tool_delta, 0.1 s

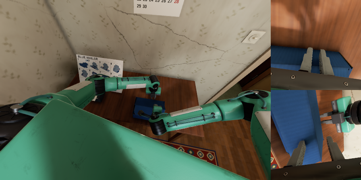R 135 645 294, 13 71 70, 13 -71 69, 48. L 154 759 456, 14 99 -1, 97 -14 -18, 16. Base. Head 22 55. Camera 831, 0 82 57, 100 0 0

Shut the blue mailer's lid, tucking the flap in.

R500500501500500500501 L493500500 B500500500
